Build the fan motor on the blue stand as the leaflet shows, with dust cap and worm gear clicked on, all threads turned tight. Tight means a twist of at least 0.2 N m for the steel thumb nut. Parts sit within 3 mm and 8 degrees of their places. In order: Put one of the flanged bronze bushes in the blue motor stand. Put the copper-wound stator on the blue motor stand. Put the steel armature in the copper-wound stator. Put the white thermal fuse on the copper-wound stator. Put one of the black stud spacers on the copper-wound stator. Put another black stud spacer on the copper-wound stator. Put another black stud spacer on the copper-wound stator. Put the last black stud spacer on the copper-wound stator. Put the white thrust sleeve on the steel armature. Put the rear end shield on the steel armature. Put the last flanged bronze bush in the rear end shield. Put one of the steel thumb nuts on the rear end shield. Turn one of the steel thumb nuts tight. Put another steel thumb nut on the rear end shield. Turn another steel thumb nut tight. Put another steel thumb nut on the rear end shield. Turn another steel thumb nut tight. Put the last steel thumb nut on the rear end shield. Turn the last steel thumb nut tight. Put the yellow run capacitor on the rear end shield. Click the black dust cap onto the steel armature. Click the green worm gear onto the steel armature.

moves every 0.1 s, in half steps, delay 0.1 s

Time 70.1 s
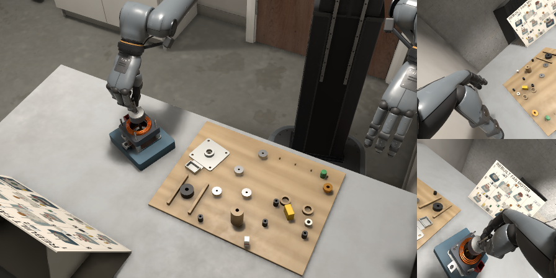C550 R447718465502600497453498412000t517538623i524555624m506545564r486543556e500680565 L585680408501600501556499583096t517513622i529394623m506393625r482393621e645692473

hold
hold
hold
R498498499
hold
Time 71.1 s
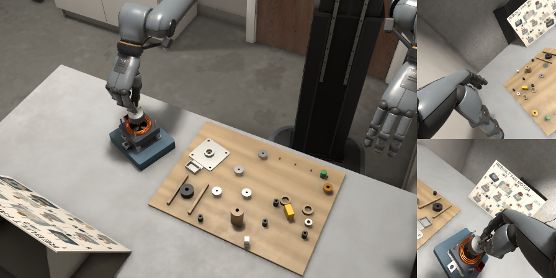C550 R446719465503600496453498412000t517538623i524555624m506545564r486543556e500680566 L585680408501600501556499583096t517513622i529394623m506393625r482393621e645692473

hold
hold
R499498502
R499500502
hold
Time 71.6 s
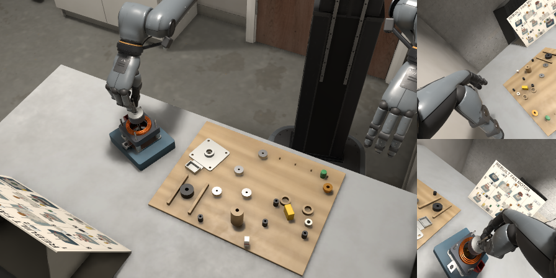C550 R446719465503600496453498412000t517538623i524555624m506545564r486543556e500680566 L585680408501600501556499583096t517513622i529394623m506393625r482393621e645692473

R500502500
R500502500
R502502501
R501502502
R499504502
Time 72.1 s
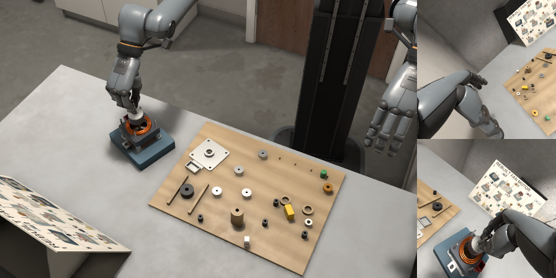C550 R446720465503600496453498412000t517538623i524555624m506545564r486543556e500681566 L585680408501600501556499583096t517513622i529394623m506393625r482393621e645692473

R500506500
R502508501
R502510501
R502510501499500502500
R504508499499500504500
